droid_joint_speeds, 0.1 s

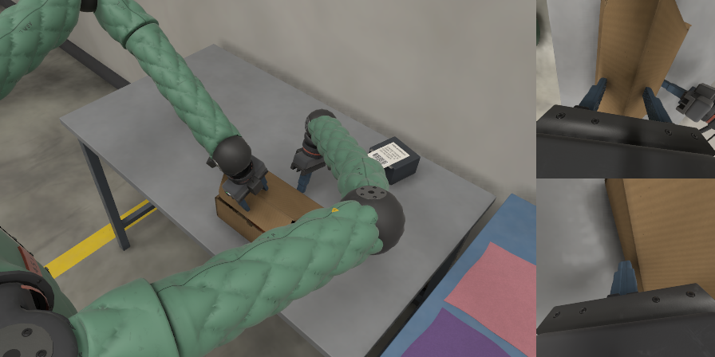R joints 82 14 -106 65 104 -82 -42, 862 14 77, -31 -1 -95, -95 -2 31, 0. L joints 103 26 -127 117 63 -59 13, 691 35 158, 33 1 -94, 94 2 33, 64. Torso joints 813. Base. Camera 139 -551 1052, 50 49 -72, 70 -71 1

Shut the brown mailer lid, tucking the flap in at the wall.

[-0.02, 0.00, 0.00, 0.02, -0.01, 0.01, 0.02, 0.98, 0.00, 0.00, 0.00, 0.00, 0.01, 0.00, -0.01, 0.42, -0.004, 0.000, 0.000, 0.00]
